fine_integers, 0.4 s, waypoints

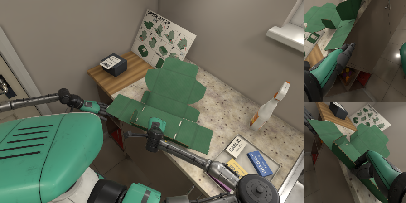R 422 -106 954, 19 5 -98, 95 26 19, 0, tips 18 42 124, 20 55 126, 5 52 124, -13 46 121, -28 49 110. L 420 219 865, 0 0 -100, -57 82 0, 29, tips 55 -104 74, 27 -143 97, 4 -154 102, -18 -145 98, -40 -123 85. Base. Camera -21 -240 1708, 62 20 -76, 37 -93 5
42153,-10641,95393,18319,23898,2277,0,1823,4187,12363,2013,5518,12640,492,5155,12413,-1260,4649,12070,-2801,4948,10963,41952,21947,86524,-9297,29966,61,2923,5499,-10383,7447,2719,-14254,9737,410,-15358,10231,-1750,-14466,9751,-4018,-12295,8489,0,0,0

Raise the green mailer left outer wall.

42354,-10751,94704,18435,23934,2135,0,1914,7239,10774,1913,3421,11675,505,4417,12020,-1192,4538,11982,-2792,4945,10963,41952,21947,91524,-9518,29881,63,2883,5502,-10381,7449,2620,-14150,9817,368,-15323,10206,-1756,-14465,9753,-4047,-12239,8521,14,11,-1
